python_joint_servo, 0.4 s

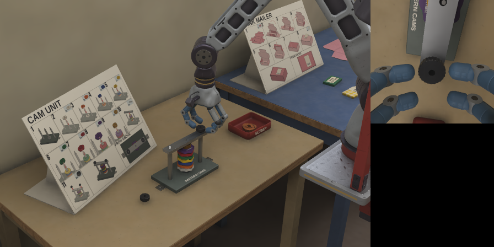R joints -36 28 114 0 39 25, 691 292 906, 0 -1 -100, 98 20 0, 35, tips 18 -26 130, 18 25 130, -18 25 131, -18 -25 131. Torso joints 394. Base. Camera -291 1374 1746, 61 -62 -49, -71 -70 1
arm.servo_j([-0.627, 0.492, 1.984, -0.003, 0.672, 0.430])
arm.gripper.move(0.035)
arm.move_thumb(0.018, -0.026, 0.130)
arm.move_index(0.018, 0.025, 0.130)
arm.move_middle(-0.018, 0.025, 0.131)
arm.move_ring(-0.018, -0.025, 0.131)
torso.move(0.394)
base.move(0.000, 0.000, 0.000)

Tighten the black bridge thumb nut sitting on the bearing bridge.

arm.servo_j([-0.632, 0.519, 1.933, -0.010, 0.692, -0.558])
arm.move_thumb(0.018, -0.026, 0.131)
arm.move_ring(-0.018, -0.024, 0.130)
